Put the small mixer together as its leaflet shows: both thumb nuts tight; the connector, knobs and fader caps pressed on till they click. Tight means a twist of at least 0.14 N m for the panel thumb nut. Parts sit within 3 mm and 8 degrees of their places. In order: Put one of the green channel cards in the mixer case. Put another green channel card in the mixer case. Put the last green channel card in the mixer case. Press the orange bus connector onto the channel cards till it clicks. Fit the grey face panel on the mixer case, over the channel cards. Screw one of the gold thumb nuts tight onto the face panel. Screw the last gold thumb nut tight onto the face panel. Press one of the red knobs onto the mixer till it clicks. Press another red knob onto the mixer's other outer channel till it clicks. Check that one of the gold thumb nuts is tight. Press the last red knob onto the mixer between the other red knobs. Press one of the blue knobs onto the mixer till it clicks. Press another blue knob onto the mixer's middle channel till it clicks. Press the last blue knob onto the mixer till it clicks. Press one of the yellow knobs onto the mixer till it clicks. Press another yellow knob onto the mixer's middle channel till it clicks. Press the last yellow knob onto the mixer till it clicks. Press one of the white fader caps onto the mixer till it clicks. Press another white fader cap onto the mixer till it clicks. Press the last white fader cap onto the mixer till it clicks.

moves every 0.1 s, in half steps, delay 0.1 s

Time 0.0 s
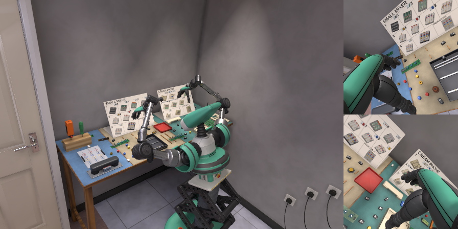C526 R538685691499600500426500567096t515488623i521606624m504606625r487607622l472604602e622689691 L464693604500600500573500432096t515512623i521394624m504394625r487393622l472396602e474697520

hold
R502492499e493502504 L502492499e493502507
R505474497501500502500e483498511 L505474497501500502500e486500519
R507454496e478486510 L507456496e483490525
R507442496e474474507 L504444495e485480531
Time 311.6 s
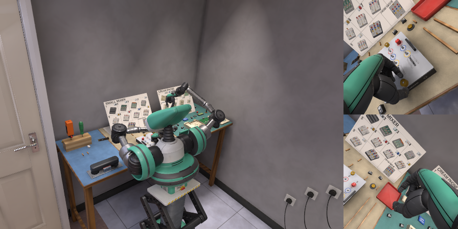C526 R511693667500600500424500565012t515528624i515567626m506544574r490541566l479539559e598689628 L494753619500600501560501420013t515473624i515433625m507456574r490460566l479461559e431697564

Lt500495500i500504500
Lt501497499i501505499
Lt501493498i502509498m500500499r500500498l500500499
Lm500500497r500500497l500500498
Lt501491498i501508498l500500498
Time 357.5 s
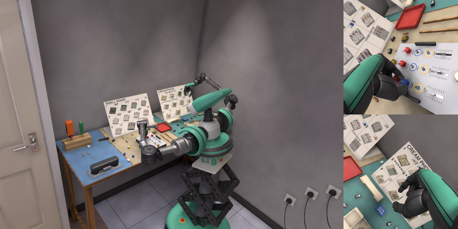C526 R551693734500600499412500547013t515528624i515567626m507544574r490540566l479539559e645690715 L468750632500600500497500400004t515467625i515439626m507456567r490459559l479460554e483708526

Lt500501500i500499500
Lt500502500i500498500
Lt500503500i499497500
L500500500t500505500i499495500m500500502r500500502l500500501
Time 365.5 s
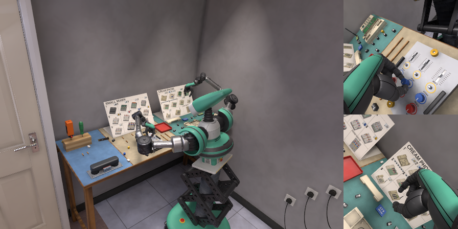C526 R552693734500600500412500547013t515528624i515567626m507544574r490540566l479539559e645690715 L477748640500600500408500461004t516467624i516440625m507455563r489457556l478458551e473711555

L500506500
L499506498
L500506500
L500506500
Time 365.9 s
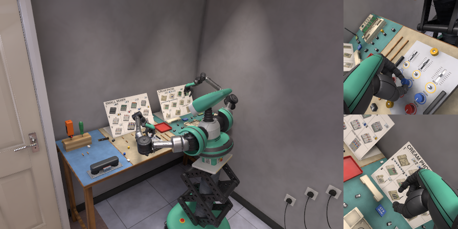C526 R552693734500600499412500547013t515528624i515567626m507544574r490540566l479539559e645690715 L477749641500600500408500461004t516466624i516440625m507455563r489457556l478458551e473711555

L500506500
hold
hold
hold
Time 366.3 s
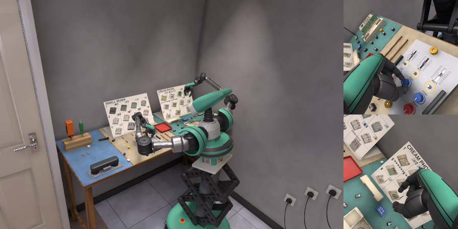C526 R552693734500600499412500547013t515528624i515567626m507544574r490540566l479539559e645690715 L477751641500600500408500461004t516466624i516440625m507455563r489457556l478458551e473712555

Lt500496499i501504499
Lt501500500i500501500
Lt500501500i500499500
Lt500502500i500499500
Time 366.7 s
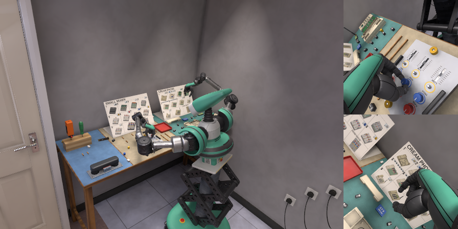C526 R552693734500600499412500547013t515528624i515567626m507544574r490540566l479539559e645690715 L477751641500600500408500461005t516467624i516439626m507455563r489457556l478458551e473712555

Lt500502500i500498500
Lt500502500i500497500
Lt500503500i500496500m500500502r500501501l500501501
Li499497500r501503503l500500503
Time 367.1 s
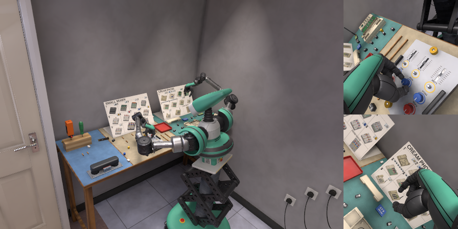C526 R552693734500600499412500547013t515528624i515567626m507544574r490540566l479539559e645690715 L477751641500600500408500461009t516470624i516437626m507455563r489457556l478458551e473712555

Lt499502500m500501507r500502506l500501503
Lm500503506l501503504
Lm500501506r500500503l501502504
Lm499500505r500500502l501501503
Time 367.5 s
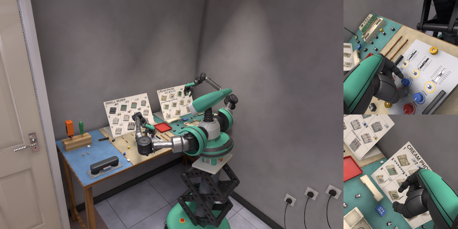C526 R552693734500600499412500547013t515528624i515567626m507544574r490540566l479539559e645690715 L477751641500600500408500461012t515472624i515434626m507457569r490460561l478460555e473712555

L502496499r500500502
L502490499r500500502l500500502
L500482500r500500502
L500480500r500500502
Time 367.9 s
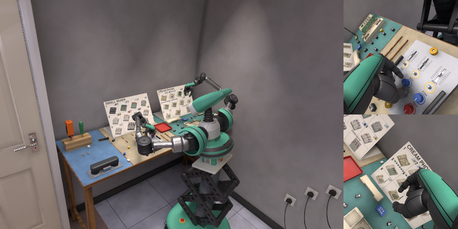C526 R552693734500600499412500547013t515528624i515567626m507544574r490540566l479539559e645690715 L477750641500600500408500461012t515472624i515434626m506457573r490460564l479461558e473711554

L500484500
hold
hold
hold
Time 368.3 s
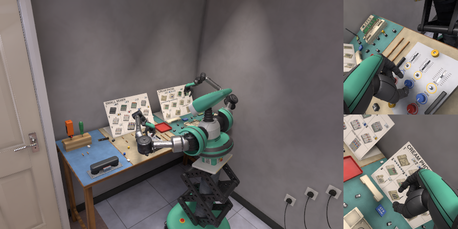C526 R552693734500600499412500547013t515528624i515567626m507544574r490540566l479539559e645690715 L477747641500600500408500461012t515472624i515434626m506457574r490460566l478461559e473710555

Lt500495500i501506500
hold
Lt500495500i500507500
Lt500496500i500506500
Lt500496500i501506500
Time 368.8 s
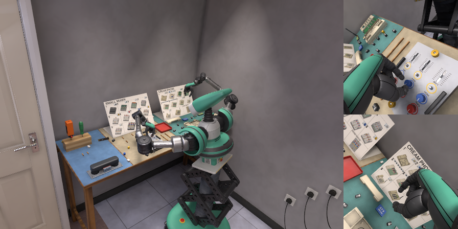C526 R552693734500600499412500547013t515528624i515567626m507544574r490540566l479539559e645690715 L477747641500600500408500461004t515468624i516440626m506457574r490460566l478461559e473710555

Lt500496500i501507500
Lt500496500i501506499
Lt500495500
Lt500495500
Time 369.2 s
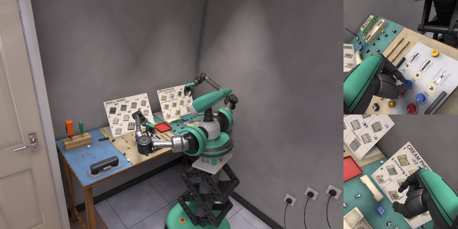C526 R552693734500600499412500547013t515528624i515567626m507544574r490540566l479539559e645690715 L477747641500600500408500461000t515463624i517447626m506457574r490460566l478461559e473710555

L501504497t500495500
L501508497t500495498i500505498
L501512497i501506498m501500498r500499498l501499498
L500512500m501500497r500500497
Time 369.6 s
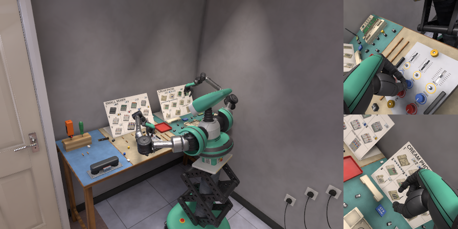C526 R552693734500600499412500547013t515528624i515567626m507544574r490540566l479539559e645690715 L477748640500600500408500461000t515460625i516448625m506457574r490460566l478461559e473711554

L500514500t501493498i502509498m500500497r500500497l501500497
L499518498499500498500t501492497i501509497m500500497r500500497l500500498e500500500
L499524498t501490497i501510497m500500497r500500497l500500498
L499526498t501489496i501511496m500500497r500500497l500500498
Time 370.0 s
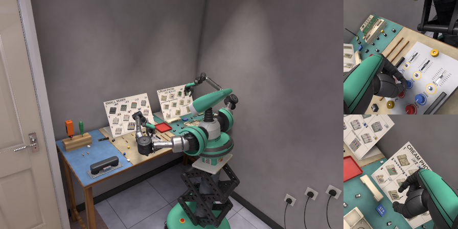C526 R552693734500600500412500547013t515528624i515567626m507544574r490540566l479539559e645690715 L478748641500600501408500461000t515460624i517449625m506457570r490460562l479461556e473711554

Lt502488496i502512495m500500497r500500497l501499498
L497520499
R497500502 L497512499m500500497r500499498l500499498
L497504499
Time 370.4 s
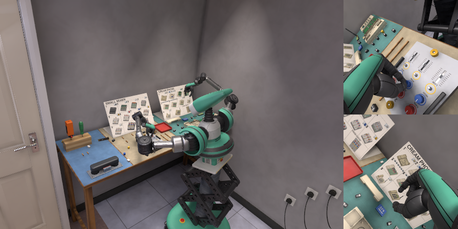C526 R552693734500600500412500547013t515528624i515567626m507544574r490540566l479539559e645690715 L478749640500600501408500461000t514460624i517449625m506457566r490460559l479460554e473711554

L497496499
L499492498m500499498r500499498l500499499
L500490500
L502490499m500499499r500499499l500499499
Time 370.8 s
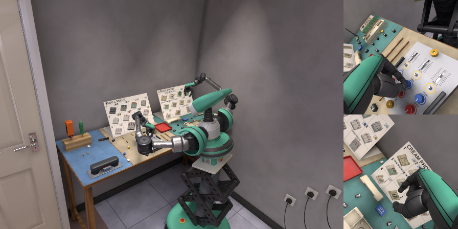C526 R552693734500600499412500547013t515528624i515567626m507544574r490540566l479539559e645690715 L477748640501600500408501461000t514460624i517448625m506456564r490459557l478459552e473711555

Li502512496r499498499
hold
hold
hold
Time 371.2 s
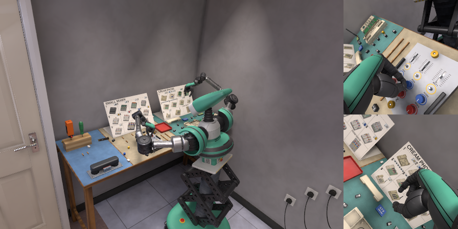C526 R552693734500600500412500547013t515528624i515567626m507544574r490540566l479539559e645690715 L477747640501600500408501461000t514459624i517450625m506455563r490457556l478458551e473710555

hold
Lt501494498i501505498m500500502r500501502l500501501
Lt501505500i499493500m500501507r500501504l501503503
Lt501513500i499484500m500501507r501503507l501502505
Lt500513500i498484500m500500506r500502507
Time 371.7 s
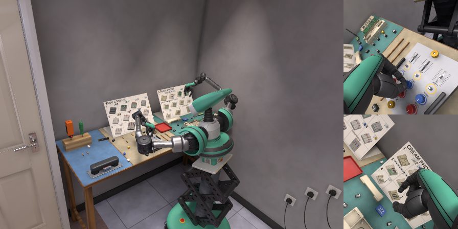C526 R552693734500600500412500547013t515528624i515567626m507544574r490540566l479539559e645690715 L477747640501600500408501461000t515462624i516447625m506456568r490458559l478460553e473710555

Lt500509500m500499504r500501505l500500503
Li499496500m500500502
Lm500500502r500500502l500500502
L500500500
L499508498l500500502
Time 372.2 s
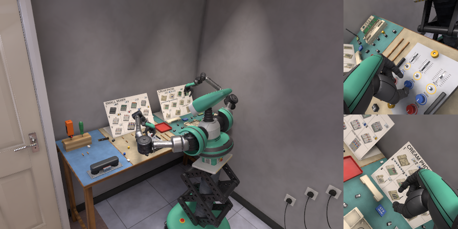C526 R552693734500600499412500547013t515528624i515567626m507544574r490540566l479539559e645690715 L477747640501600500408501461013t515473624i515433625m507456573r490460565l478460557e473710555

L499516498m500501501
L499520498l501500501
L500520500501502502500t500499500
hold
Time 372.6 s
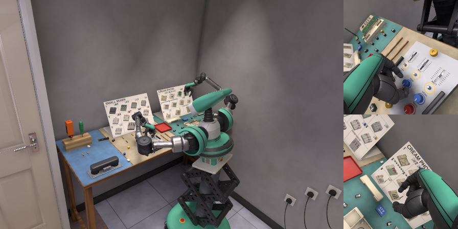C526 R552693734500600499412500547013t515528624i515567626m507544574r490540566l479539559e645690715 L477750640501600500408501461013t515473624i515433625m507457574r490460566l478460559e473711554

L500506500
L500500500
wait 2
Lt500496500i500504500
hold
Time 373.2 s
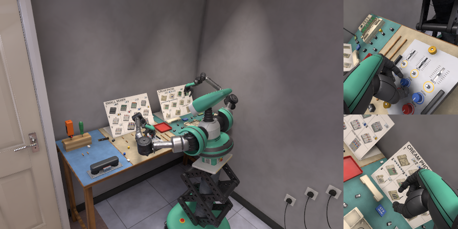C526 R552693734500600499412500547013t515528624i515567626m507544574r490540566l479539559e645690715 L477751640500600500408500461012t515472624i515433625m507457574r490460566l479460559e474712554

Li500504500
Lt500497500i501504500
Lt500497500i501504500
Lt500497500i501504500
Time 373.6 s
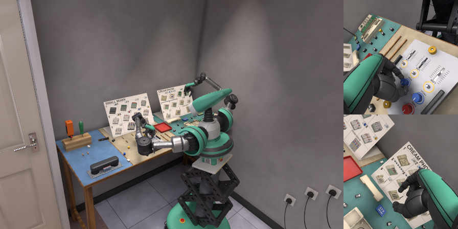C526 R552693734500600499412500547013t515528624i515567626m507544574r490540566l479539559e645690715 L477751640500600500408500461006t515468624i516438625m507457574r490460566l479460559e474712554

Lt500499500i500502500
Lt500496499i500505499m500500498r500500498l500500498
L500498500i500505498m500500497r500500497
L500496500t501494498i501506498m500500497r500500497l500500497
L500494500m500500497r500500497
L500490500m500500497r500500497l500500498
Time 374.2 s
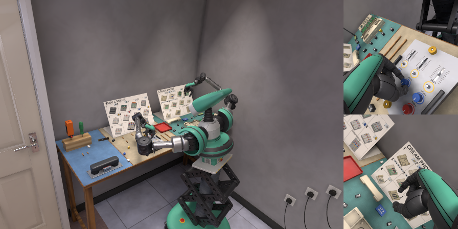C526 R552693734500600499412500547013t515528624i515567626m507544574r490540566l479539559e645690715 L477751640500600500408500461004t515468624i516440625m507457572r490460564l479460557e474712554

L500490500t500494499m500500497l500499498
Li500506499m500500497r500499498
Lm500499498l500499499
Li501507498r500499499
